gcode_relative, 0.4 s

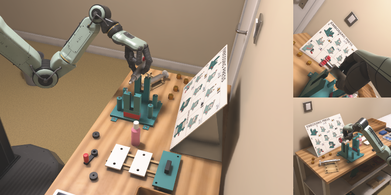R 648 223 194, 26 -20 -95, 96 -6 27, 23, tips 20 35 148, 31 77 149, 8 77 150, -14 51 67. Camera 938 -666 774, -22 76 -61, 95 31 5

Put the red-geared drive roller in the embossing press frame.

G91 G1 X5.9 Y-25.4 Z-29.9 A-2.5 B5.2 C2.5 S8.0
